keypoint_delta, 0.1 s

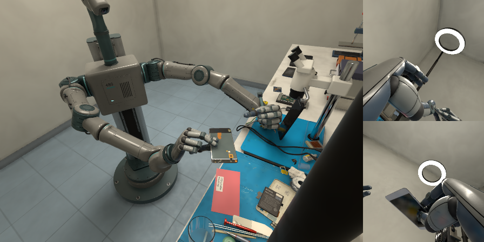R 65 380 359, 93 -8 -36, -8 -100 2, 0, tips 14 42 120, 23 53 121, 5 54 121, -8 28 65, -17 31 56. L 205 369 465, -88 -23 -41, -47 58 67, 40, tips 15 -20 122, 24 -75 123, 7 -75 123, -9 -31 78, -18 -32 70. Camera 582, -4 63 77, 100 7 0

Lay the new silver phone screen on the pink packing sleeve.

R501501500500509499500500499t505531480i496483492m500485490r500500498l501500501 L500500500502497497498502503t500500500i501500500m500500500r500500499l500500501
